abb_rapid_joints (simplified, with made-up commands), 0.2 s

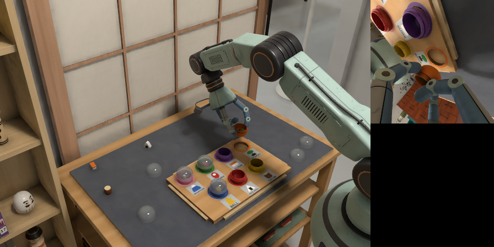R joints 91 58 64 4 95 47, -70 -499 87, -8 60 -80, -81 -51 -30, 42, tips 0 -30 145, -16 -9 110, -31 22 147. Torso joints 160. Base. Camera 727 209 861, -51 -63 -58, -78 63 0
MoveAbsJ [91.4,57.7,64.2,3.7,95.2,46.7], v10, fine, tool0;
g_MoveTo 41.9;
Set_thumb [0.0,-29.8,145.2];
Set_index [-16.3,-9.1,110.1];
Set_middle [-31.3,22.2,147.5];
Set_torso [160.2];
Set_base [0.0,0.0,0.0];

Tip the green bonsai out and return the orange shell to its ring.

MoveAbsJ [90.3,54.2,67.3,2.2,88.9,42.3], v80, fine, tool0;
g_MoveTo 26.5;
Set_thumb [0.0,-24.8,143.9];
Set_index [-16.3,-9.1,110.3];
Set_middle [-25.9,15.4,146.1];
